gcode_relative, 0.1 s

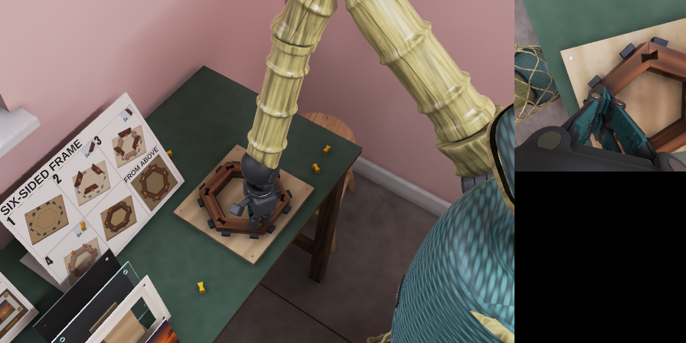R 548 -192 50, 0 0 -100, 70 -72 1, 0. Base. Camera 291 537 1314, 20 -56 -81, -94 -34 0

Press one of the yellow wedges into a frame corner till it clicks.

G91 G1 X0.0 Y0.0 Z1.0 A0.1 B0.2 C0.3 S32.0
